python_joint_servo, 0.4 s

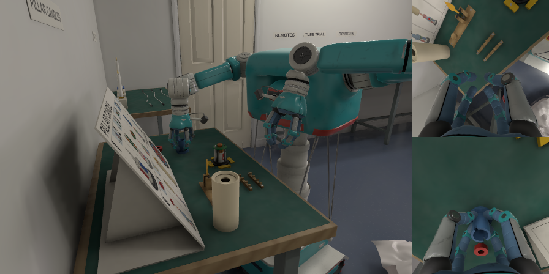R joints 74 31 -57 80 74 -98 63, 523 -112 21, 1 0 -100, 100 -6 1, 19, tips 0 -15 122, 16 0 122, 0 17 122, -16 0 122. L joints 84 76 -68 128 -100 80 -39, 448 256 128, 37 -2 -93, -35 -93 -12, 23, tips 0 19 123, 19 0 123, 0 -18 123, -19 0 123. Torso joints 344. Camera 941 646 366, -54 -77 -34, -82 58 -3
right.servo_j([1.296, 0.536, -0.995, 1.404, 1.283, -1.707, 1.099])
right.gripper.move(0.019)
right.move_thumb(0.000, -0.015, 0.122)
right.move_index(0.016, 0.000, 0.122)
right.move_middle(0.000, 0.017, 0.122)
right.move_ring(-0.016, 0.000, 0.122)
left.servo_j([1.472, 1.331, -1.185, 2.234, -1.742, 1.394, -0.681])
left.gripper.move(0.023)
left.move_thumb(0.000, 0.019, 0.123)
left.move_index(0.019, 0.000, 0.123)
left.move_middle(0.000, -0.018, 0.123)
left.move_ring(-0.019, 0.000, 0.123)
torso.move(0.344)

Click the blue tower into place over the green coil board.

right.servo_j([1.325, 0.546, -0.972, 1.415, 1.309, -1.745, 1.107])
right.gripper.move(0.004)
right.move_thumb(0.000, 0.021, 0.088)
right.move_index(-0.029, 0.000, 0.068)
right.move_middle(0.000, -0.029, 0.068)
right.move_ring(0.029, 0.000, 0.068)
left.move_thumb(0.000, 0.018, 0.122)
